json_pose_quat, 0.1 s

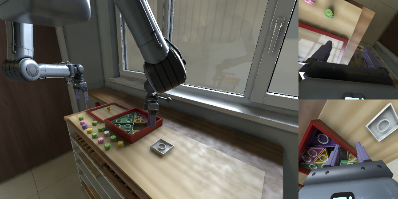R 324 -218 832, 0 0 -100, -73 -68 0, 46. L 270 360 870, 0 0 -100, 0 100 0, 94. Base. Camera -236 -567 1206, 79 51 -35, 55 -84 1
{"right": {"position": [0.324, -0.218, 0.832], "rotation": [0.000, -0.918, 0.397, 0.001], "gripper": 0.046}, "left": {"position": [0.270, 0.360, 0.870], "rotation": [0.000, 0.000, 1.000, -0.001], "gripper": 0.094}, "base": [0.000, 0.000, 0.000]}

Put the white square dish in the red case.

{"right": {"position": [0.294, -0.259, 0.831], "rotation": [0.001, -0.886, 0.464, 0.001]}, "left": {"rotation": [0.000, 0.000, 1.000, 0.000]}}
